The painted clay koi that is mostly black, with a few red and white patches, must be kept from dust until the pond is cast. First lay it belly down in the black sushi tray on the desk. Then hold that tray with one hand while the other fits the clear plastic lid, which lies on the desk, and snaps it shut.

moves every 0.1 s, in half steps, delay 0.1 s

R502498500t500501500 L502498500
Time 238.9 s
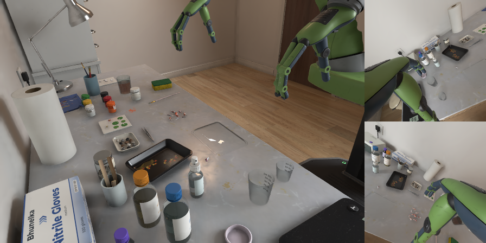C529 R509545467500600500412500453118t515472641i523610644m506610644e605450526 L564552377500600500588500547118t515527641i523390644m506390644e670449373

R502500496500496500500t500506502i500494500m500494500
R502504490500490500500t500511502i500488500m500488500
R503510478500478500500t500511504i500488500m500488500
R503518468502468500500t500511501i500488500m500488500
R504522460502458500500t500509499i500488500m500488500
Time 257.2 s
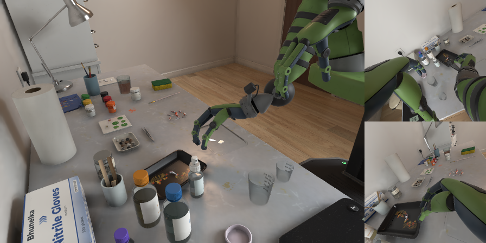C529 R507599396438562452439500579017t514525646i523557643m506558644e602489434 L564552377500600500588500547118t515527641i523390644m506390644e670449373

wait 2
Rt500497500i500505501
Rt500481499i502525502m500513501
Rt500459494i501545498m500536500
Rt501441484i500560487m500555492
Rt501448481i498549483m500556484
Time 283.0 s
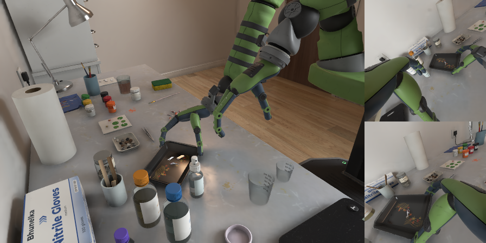C529 R491609405472567431408501539108t515477642i523602644m506598644e576493454 L533576381501600501592499538118t515527641i523389644m506389644e637469374

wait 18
Rt500508503i500490501
hold
hold
Rt500508503i499491501
Rt500507502i499492500m500500501
Rt500506502i499493500
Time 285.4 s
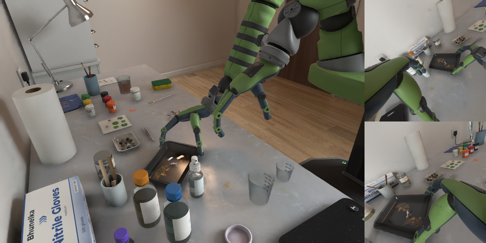C529 R491609405471567431408501539110t515475642i523602644m506598644e576493454 L533576381501600501592499538118t515527641i523389644m506389644e637469374

Rt500506502i500494500
Rt500504502i500495501m500501499
Rt500505502
Rt500509503i499493501m500499499
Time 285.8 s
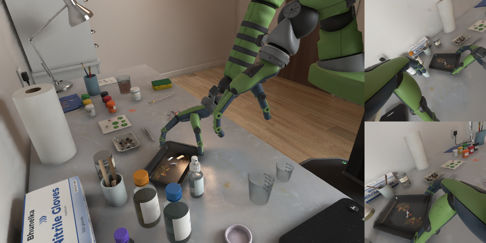C529 R491609405471567431408501539111t515475642i523602644m506599644e576493454 L533576381501600501592499538118t515527641i523389644m506389644e637469374

Ri499492501
Rt499507502i499493500m500499500
Rt499504501i500494500
Rt499503501i500495500
Rt500503501i500497501m500501500
Rt500503501
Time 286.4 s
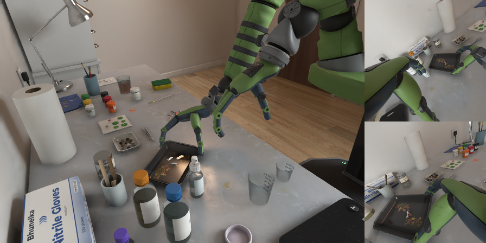C529 R491609405471567431408501539110t515475642i523601643m506599644e576493454 L533576381501600501592499538118t515527641i523389644m506389644e637469374

Rt500503501i500498500
Rt500502501m500501500
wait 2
Rt500506502i499496501m500499500
Rt500509503i499493501m500498500
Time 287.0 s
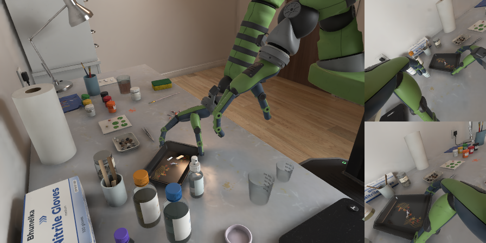C529 R491609405471567431408501539112t515474642i523602643m506600644e576493454 L533576381501600501592499538118t515527641i523389644m506389644e637469374

Rt500512504i499490501m500497500
Rt499509503i500492501
Rt499506502i500494501m500499500
Rt499509503i500492501
Rt499510503i499491501m500498500
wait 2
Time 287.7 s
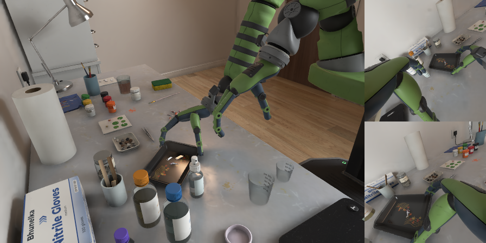C529 R491609405471567431408501539108t515477643i523602644m506599644e576493454 L533576381501600501592499538118t515527641i523389644m506389644e637469374

Ri500490501
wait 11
Rt500507502i499493500
Rt500503501i500497500m500499500
R502498502t500499500i500501500m500501500
Rt500499499i500501500m500502500
Rt500499499i500502500m500503500
Rt500498499i500502501m500503500
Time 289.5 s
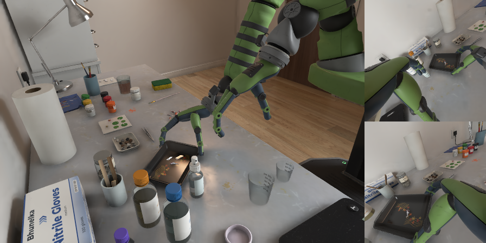C529 R491609405471567431408501539111t516475642i523603643m506599644e576493454 L533576381501600501592499538118t515527641i523389644m506389644e637469374

Rt499494497i500506500m500506500
Rt499486493i500514495m500516496
Rt500482489i500517491m500519493
Rt500483489i500515491m500516492
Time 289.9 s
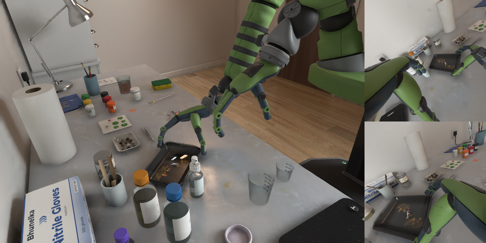C529 R491609405471567431408501539118t515465637i523615641m506612641e576493454 L533576381501600501592499538118t515527641i523389644m506389644e637469374

Rt500492493m500511494
Rt500499499
Rt500502501
Rt500503503
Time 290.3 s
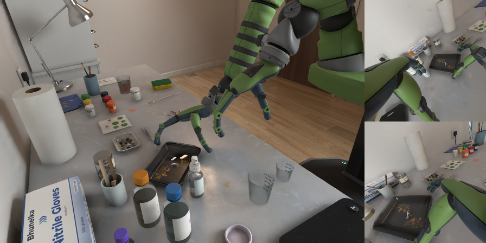C529 R491609405471567431408501539118t515454629i524626634m507627634e576493454 L533576381501600501592499538118t515527641i523389644m506389644e637469374

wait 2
R502496504
R506486512
R511474526
R520452545
R524436563e516434545
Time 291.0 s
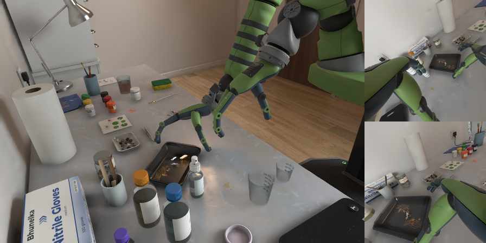C529 R492608406471567431408501539118t515456631i524626634m507627634e577491455 L533576381501600501592499538118t515527641i523389644m506389644e637469374

R525416573
R521408573
R515402571
R511406566
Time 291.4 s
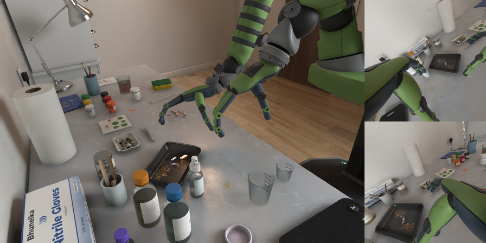C529 R496595418471567431408501540118t515456631i524626634m507627634e580478465 L533576381501600501592499538118t515527641i523389644m506389644e637469374

R506422552
R503442536
R503468520
R502484508
